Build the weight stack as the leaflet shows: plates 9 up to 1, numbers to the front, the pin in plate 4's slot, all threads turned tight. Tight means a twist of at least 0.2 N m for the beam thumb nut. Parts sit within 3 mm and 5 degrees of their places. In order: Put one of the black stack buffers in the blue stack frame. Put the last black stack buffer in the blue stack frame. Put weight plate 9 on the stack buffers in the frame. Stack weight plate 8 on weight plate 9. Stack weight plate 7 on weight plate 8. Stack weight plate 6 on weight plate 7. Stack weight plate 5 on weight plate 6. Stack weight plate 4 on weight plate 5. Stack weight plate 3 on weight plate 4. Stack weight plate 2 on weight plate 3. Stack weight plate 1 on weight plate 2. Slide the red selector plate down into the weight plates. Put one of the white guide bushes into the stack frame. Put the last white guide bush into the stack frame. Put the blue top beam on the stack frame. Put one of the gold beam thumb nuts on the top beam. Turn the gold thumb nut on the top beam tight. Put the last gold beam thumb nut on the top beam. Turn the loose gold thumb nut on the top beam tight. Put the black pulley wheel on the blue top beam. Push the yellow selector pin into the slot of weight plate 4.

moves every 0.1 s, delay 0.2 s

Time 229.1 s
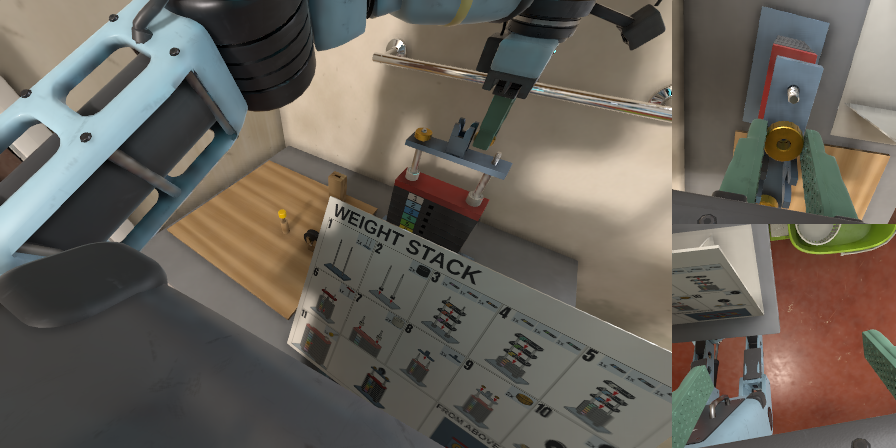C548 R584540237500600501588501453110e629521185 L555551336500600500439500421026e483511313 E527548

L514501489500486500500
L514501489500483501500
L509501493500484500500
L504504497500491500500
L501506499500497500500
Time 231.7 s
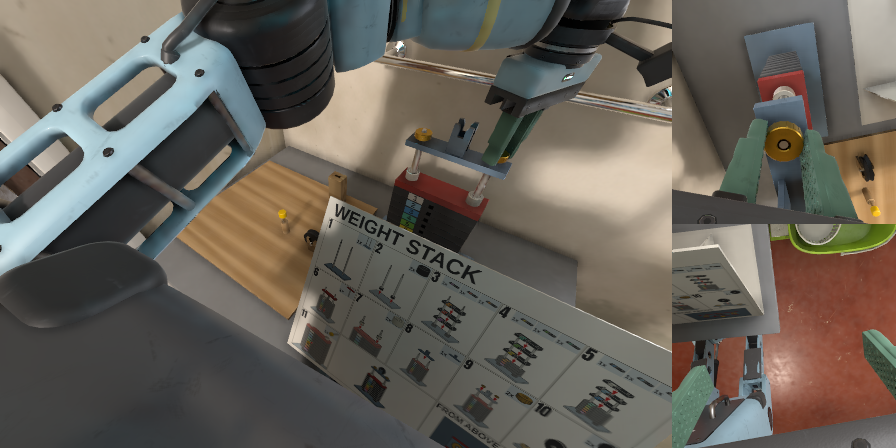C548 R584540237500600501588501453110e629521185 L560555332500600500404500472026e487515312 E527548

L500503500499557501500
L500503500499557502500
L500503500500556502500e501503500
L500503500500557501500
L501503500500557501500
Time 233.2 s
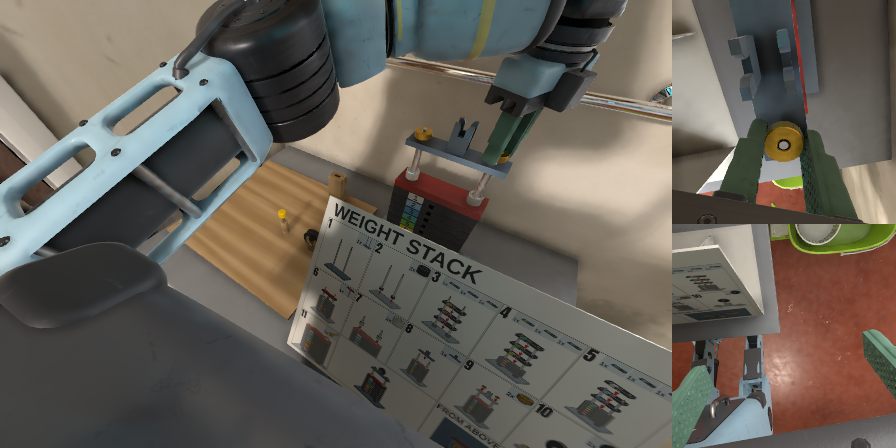C548 R584540237500600501588501453110e629521185 L560556333501600500598500522026e488519314 E527548

L501503499499557502500e504503498
L501503499499557502500
L501503499499557501500
L501502499499553501500
L501502499500534501500e501500500
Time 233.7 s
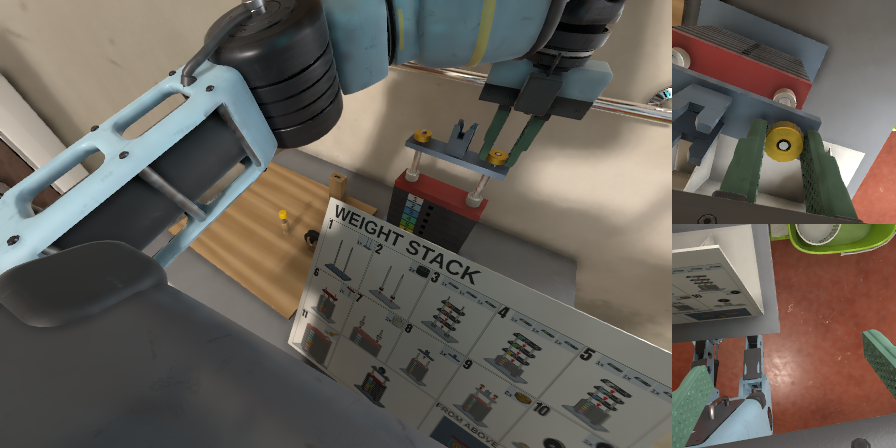C548 R584541237500600501588501453110e629521185 L560556333500600500568500427026e488521314 E527548

hold
hold
hold
L501503499500501501510
L501503499500501501506
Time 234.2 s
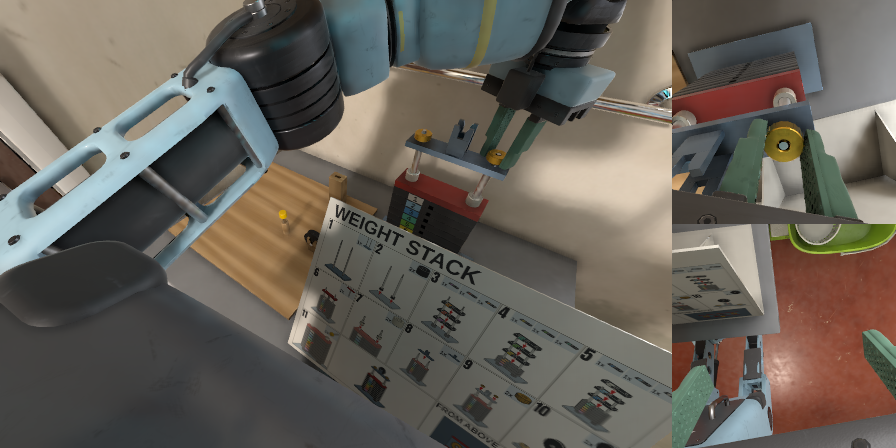C548 R584540237500600501588501453110e629521185 L560556333500600500544500410026e488521314 E527548

hold
hold
L499499500500488499500
L499498500500465499500
Re500501500 L499499501501449500500e499496499
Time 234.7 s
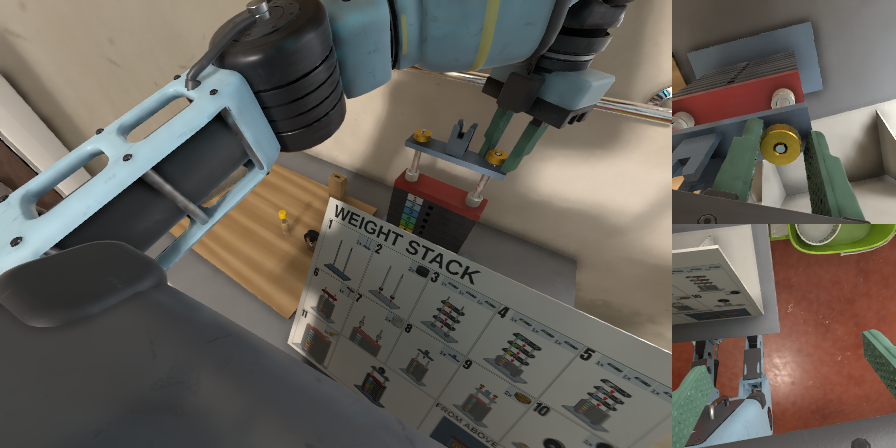C548 R584540237500600501588501453110e629521185 L560557332500600500556500417032e489521314 E527548

L500500500501444500500
L500499500501443499500
L500499500500443499500
L500501500500443499500e499496499
L501501500501444500500
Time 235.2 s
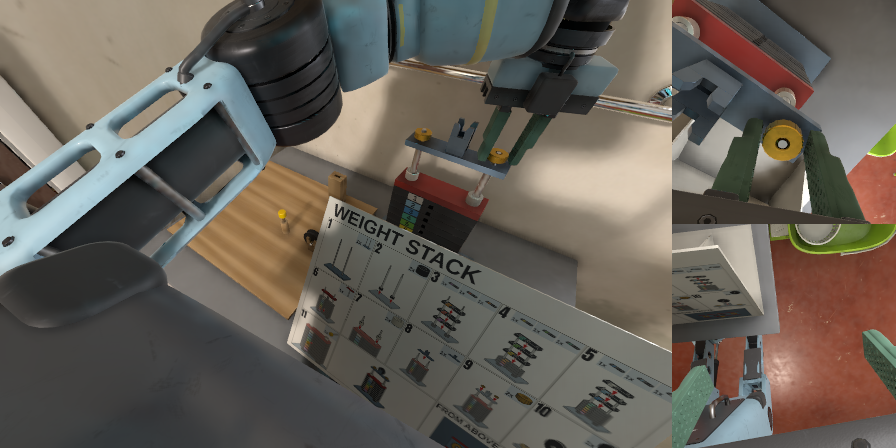C548 R584540237500600501588501453110e629521185 L560556332500600499600500508032e488520313 E527548

L500499500501444500500
L500499499501443499500
L499500500500443499500e498498501
L500501500500443499500
L500500501501443499500
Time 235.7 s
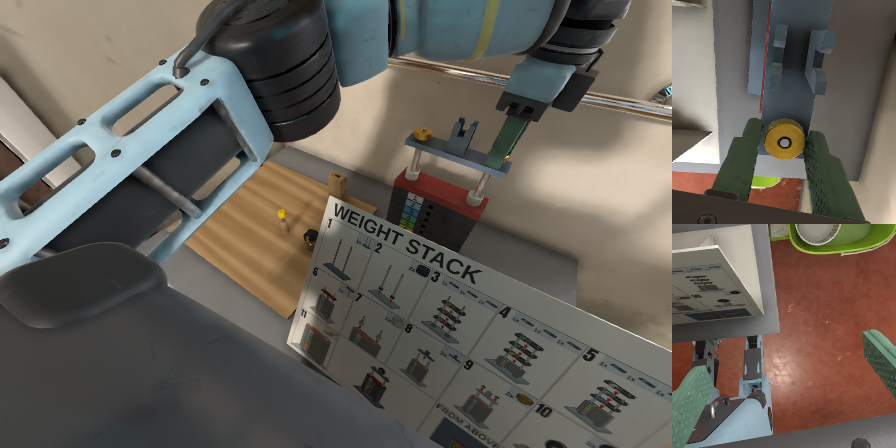C548 R584540237500600501588501453110e629521185 L560556332500600500552500586032e488518313 E527548

L500501500501443500500e499497498
L500500500500444500500
L500500500500444499500
L500500500501443499500e499496499
L500500500501443499500
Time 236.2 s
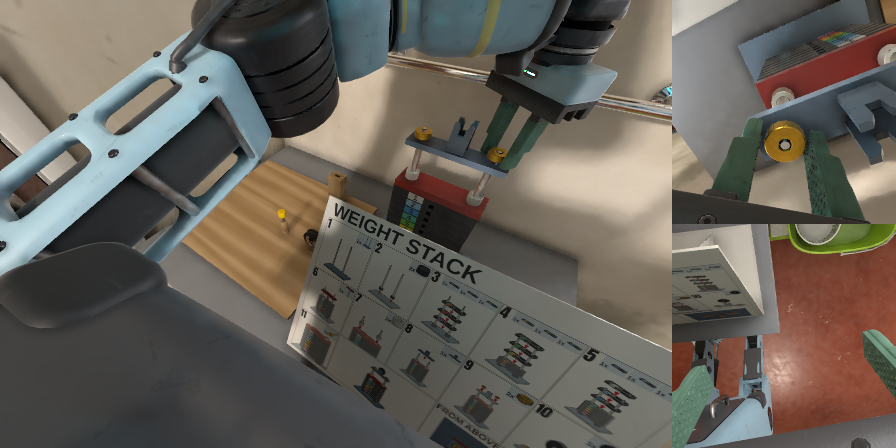C548 R584539237500600501588501453110e629520185 L560555332500600500450500587032e488517312 E527548

L500500500500443499500
L500500500500443499500e498497499
L500500500501443499500
L500499500501443500500
L500501500500444500500e500497497
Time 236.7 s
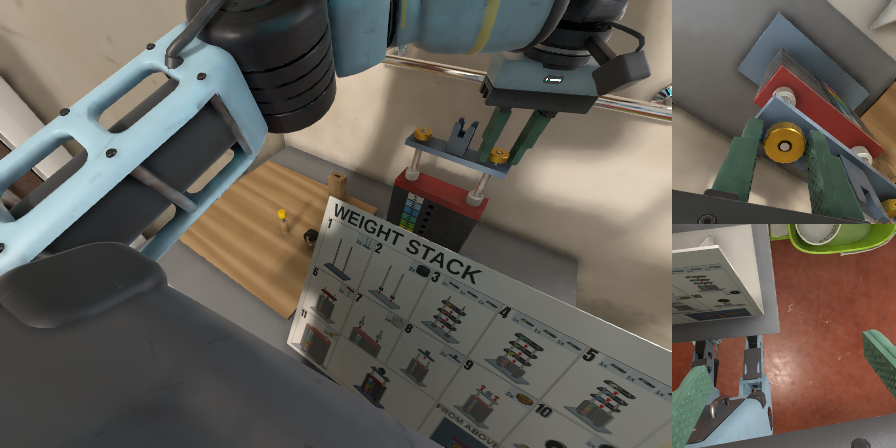C548 R584540237500600501588501453110e629521185 L560556332500600500400500498032e487515312 E527548

L500501500500444499500
L499500500501456499500
L499500501501478500500
L500499500500494500500
hold
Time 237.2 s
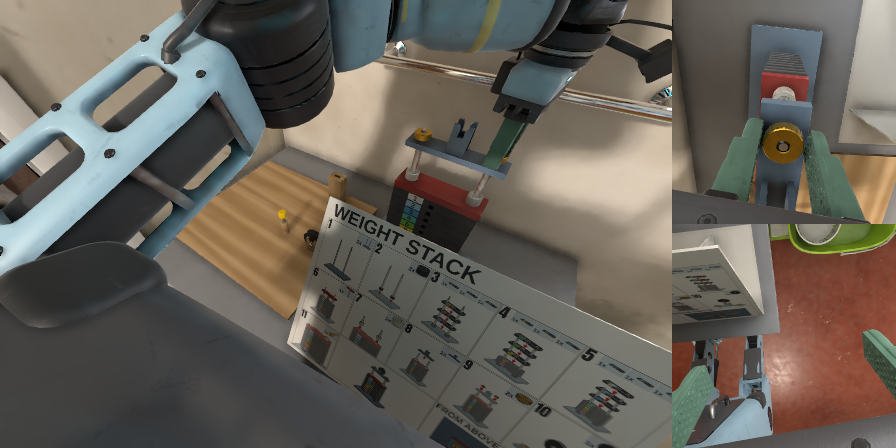C548 R584540237500600501588501453110e629521185 L560556332499600500433500425032e487514312 E527548

hold
L500500500500501500468
hold
L500500500500500500500
hold
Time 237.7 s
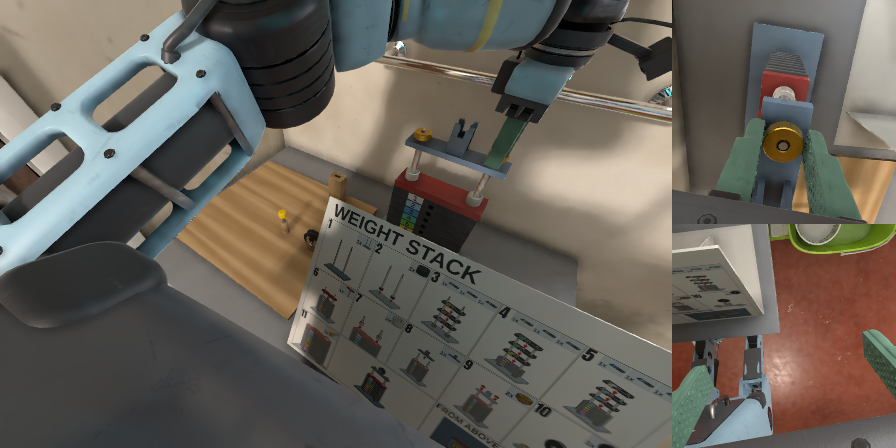C548 R584540237500600501588501453110e629521185 L560556332499600500433499426025e487514311 E527548

L500500500500513500500
L500500500500535500500e500500501
L500500500499551501500
L500500500499557501500
L500500500499557501500e501504501
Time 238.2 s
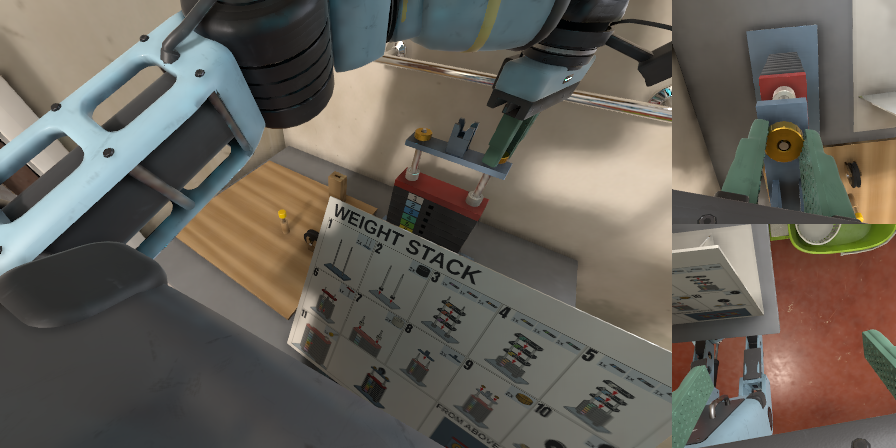C548 R584540237500600501588501453110e629521185 L560556332500600500404500472024e487515312 E527548

L500500500499557501500
L500500500499557501500e502501500
L501500500499557502500
L501500500500557502500
L501500500500558501500
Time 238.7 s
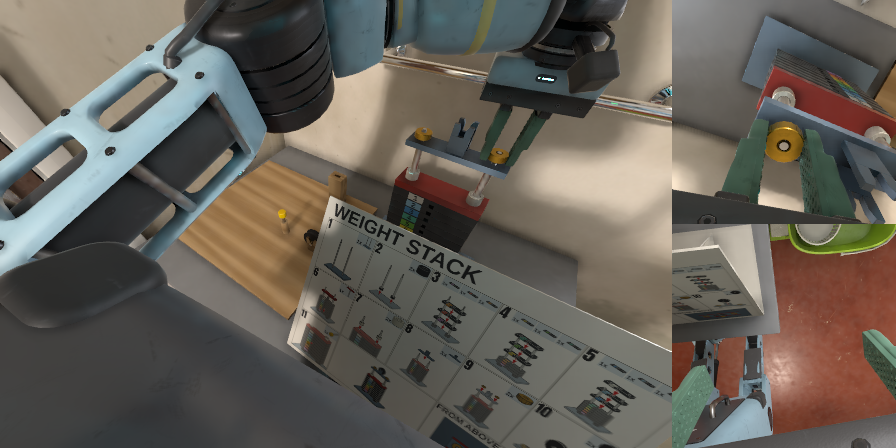C548 R584540237500600501588501453110e629521185 L560556332500600500422500563024e487516313 E527548

L501500500500558501500e502502500
L501500500500557501500
L501500499500557501500e501501500
L501500499499557501500
L501500499499558501500
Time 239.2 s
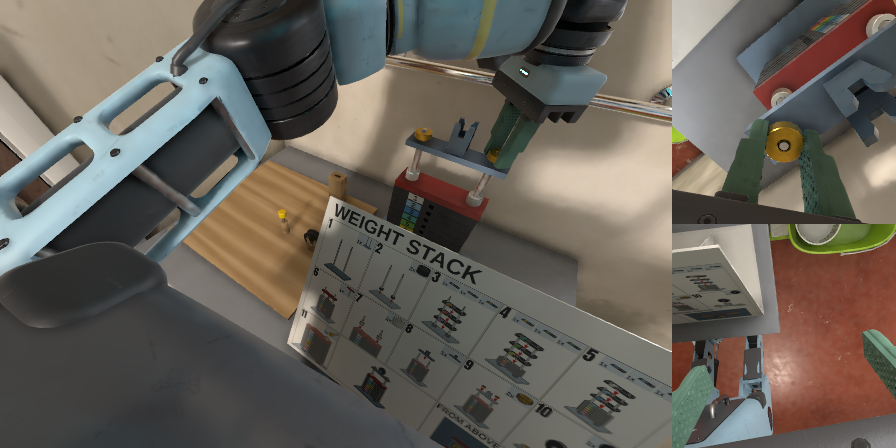C548 R584540237500600501588501453110e629521185 L560556332500600500517500598024e487518313 E527548

L501500499499557501500e502500498
L501500499499557501500
L501500499499557501500
L501500499499558501500
L501500499499558501500e502502499
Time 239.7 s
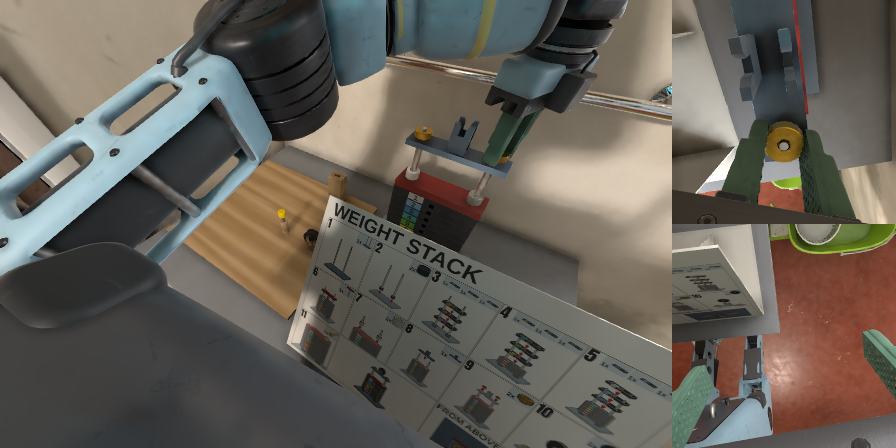C548 R584539237500600501588501453110e629520185 L560555332500600500598500522024e488519313 E527548

L501500499500557501500
L501500499500557501500
L501500499500558502500e503499497
Re501502501 L501500499500558502500
L501500499500544501500
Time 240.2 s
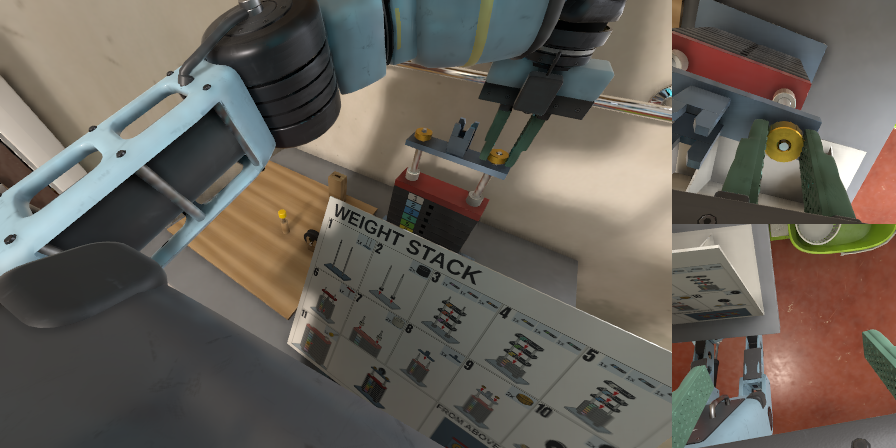C548 R584540237500600501588501453110e629521185 L560556333500600500565500424024e488521314 E527548

L501500499500522501500
hold
hold
hold
L501500499500499500510
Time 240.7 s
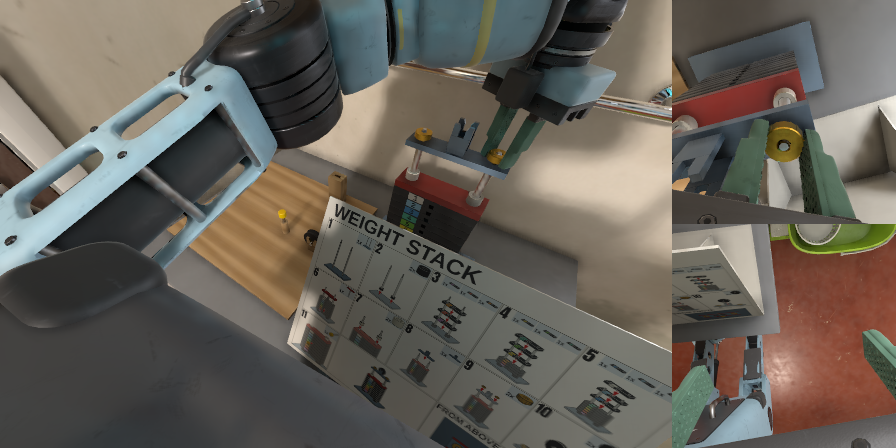C548 R584540237500600501588501453110e629521185 L560556332500600500540500408024e488521314 E527548

L501500499500499500508
L500500499500500501500
hold
L500500500500487500500
L500500501500464499500
L500500500501449499500e499497500
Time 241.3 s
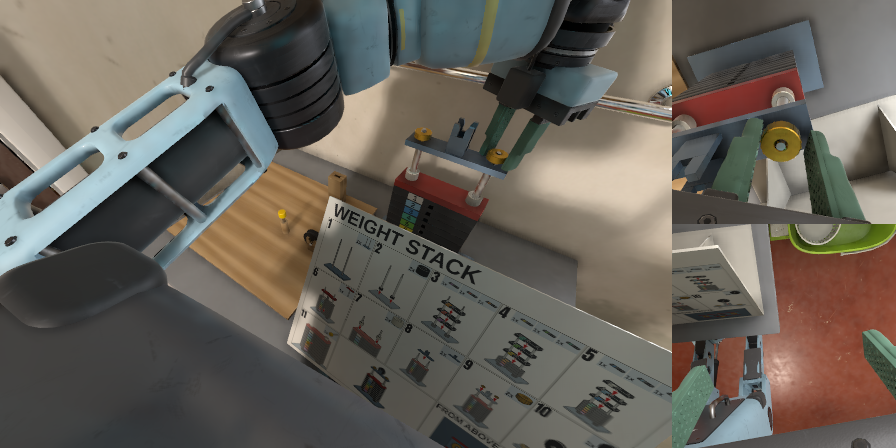C548 R584540237500600501588501453110e629521185 L560556332499600500542500409032e488521313 E527548

L500501500501444500500
L500500500501444500500
L500501500500444499500e499498500
L500500500500444499500
L499499500501443499500
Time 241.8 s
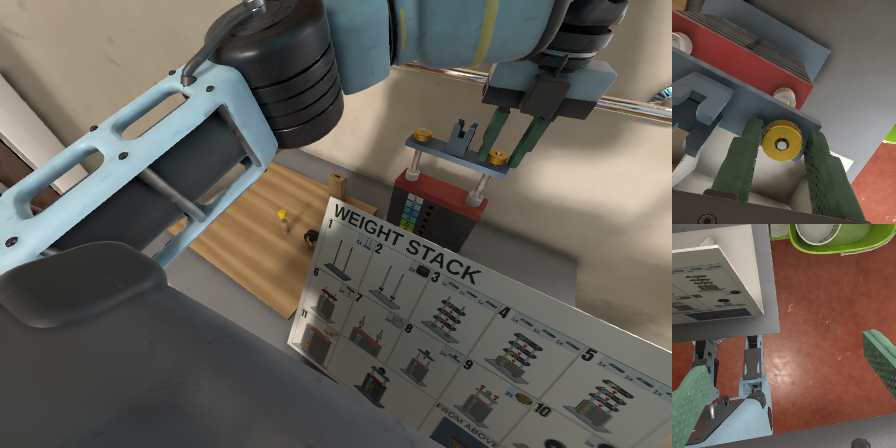C548 R584540237500600501588501453110e629521185 L560556332500600500600500492032e488520313 E527548

L500499500501443500500e500497498
L500500500500444500500
L500500500500444499500
L500501500501444499500e498497500
L500500500501443500500
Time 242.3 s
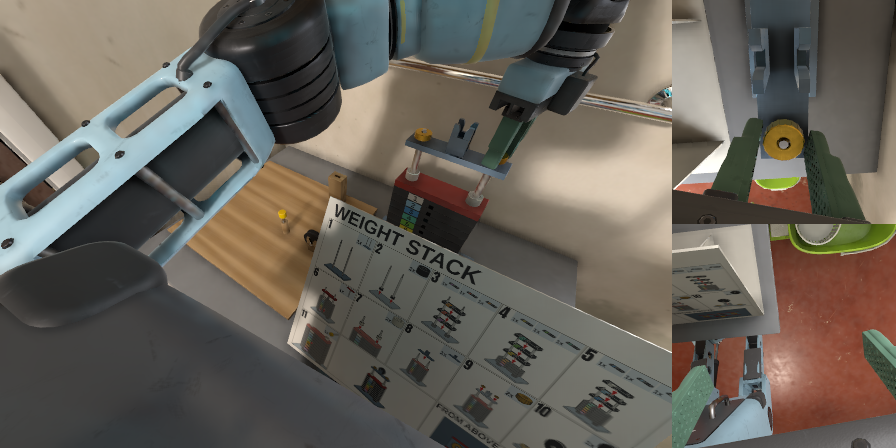C548 R584540237500600501588501453110e629521185 L560556332500600500564501577032e488519313 E527548

L500500500500443500500
L500499500501444499500e499495499
L500500501501444499500
L499500500501443499500
L500501500500443499500
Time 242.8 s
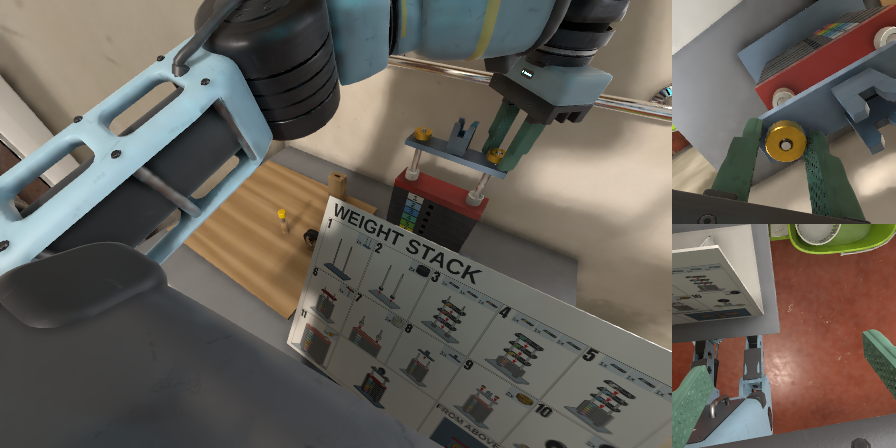C548 R584540237500600501588501453110e629521185 L560556332500600500465499594032e487517312 E527548

L500500500500444499500e500496499
L500500500500444499500
L500500500501443499500
L500500500501444500500
L500500500501444500500e500496497
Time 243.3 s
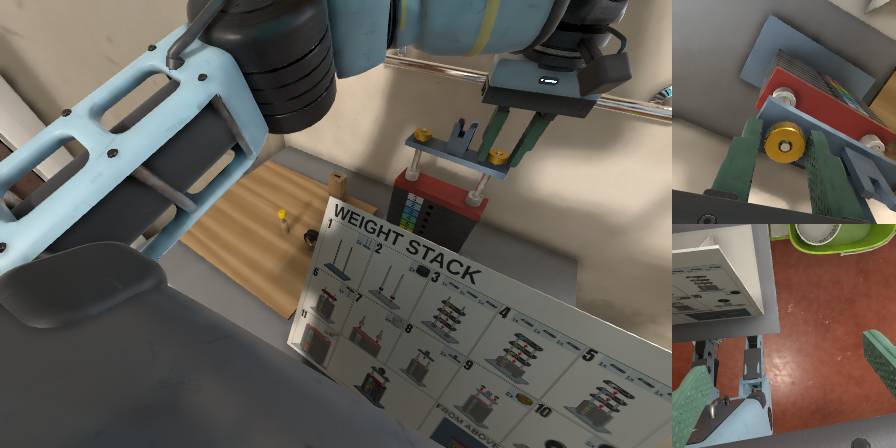C548 R584540237500600501588501453110e629521185 L560556332500600500400500504032e487516312 E527548

L500500500501443499500
L499499500500443499500
L500500500500444499500e499496498
L500500500501457499500
L500500500501479500500
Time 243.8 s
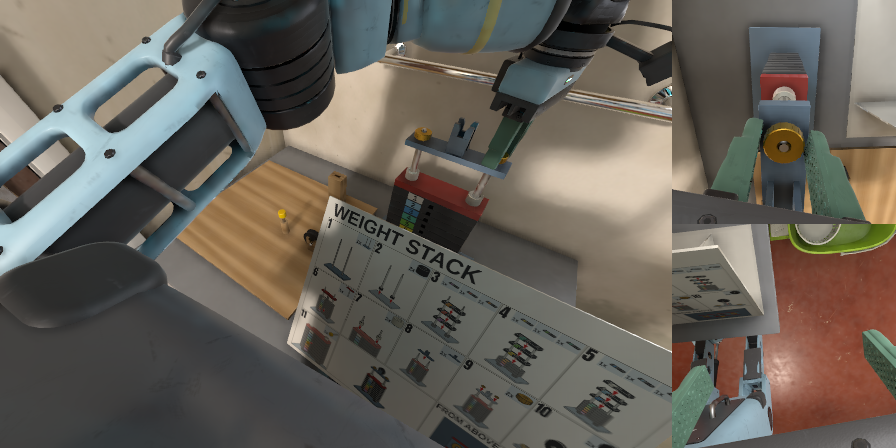C548 R584540237500600501588501453110e629521185 L560556332499600499438499421032e487514311 E527548

L500500500500494500500
hold
hold
L500500500500501500468
hold
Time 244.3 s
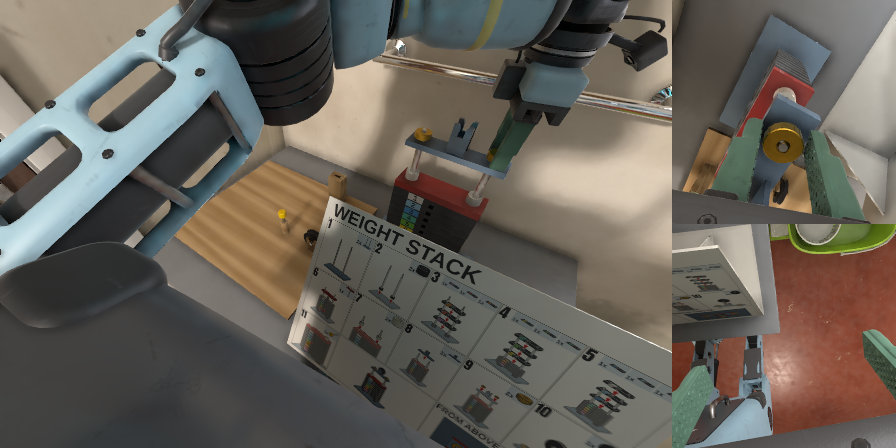C548 R584540237500600501588501453110e629521185 L560556332500600500464500407032e487514311 E527548

L500500500500500500500
hold
L500500500500512500500
L500500500499535501500
L500500500499551501500e500502500
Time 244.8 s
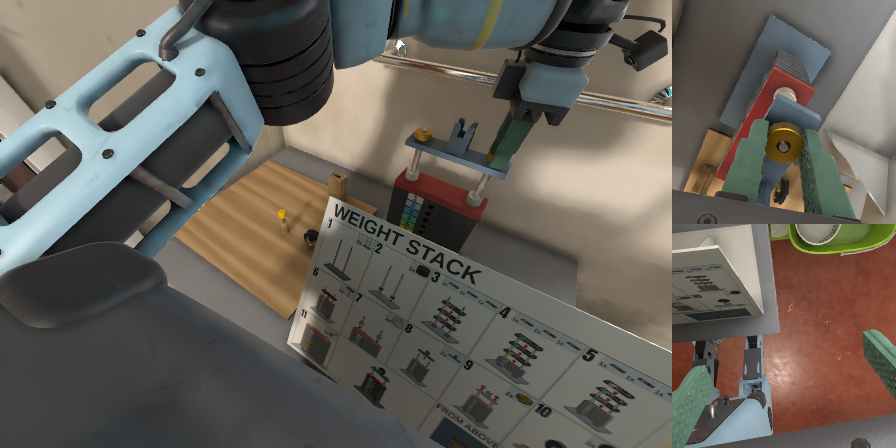C548 R584540237500600501588501453110e629521185 L560556332500600500451500413024e487514311 E527548

L500500500499556501500
L500500500499556501500
L500500500499556501500
L500500500499556501500e500501500
L500500500499557502500
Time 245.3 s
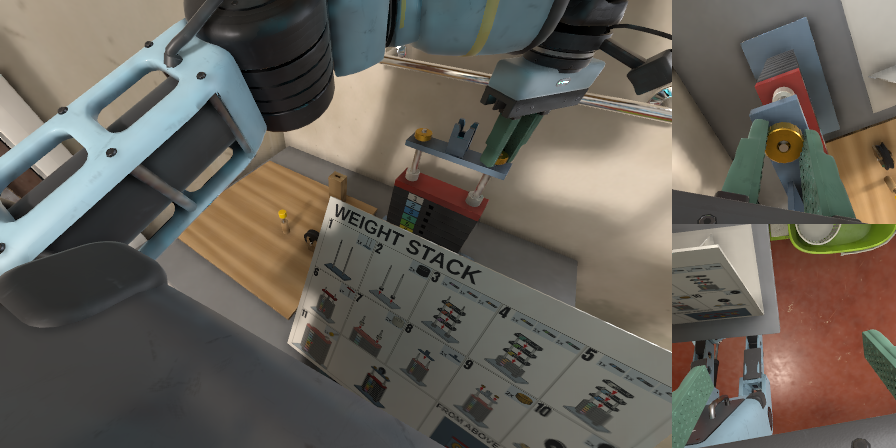C548 R584540237500600501588501453110e629521185 L560556332500600500400500498024e487516313 E527548

L500500500499557502500
L501500500499556502500
L501500500500556501500e502502500
L501500500500557501500
L501500500500557501500
